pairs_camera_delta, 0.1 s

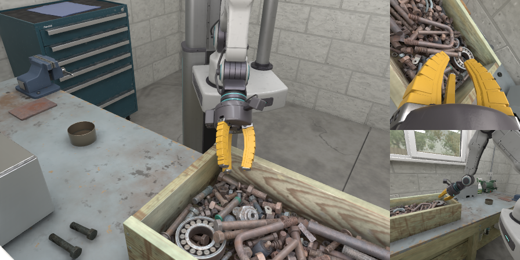R 82 83 666, -6 93 -37, -69 -31 -66, 38. Camera 576, 1 -83 -55

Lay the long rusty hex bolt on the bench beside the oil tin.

position x=+0 y=+4 z=-1 rotation rx=+0.2 ry=-0.2 rz=-0.2 grip=-1
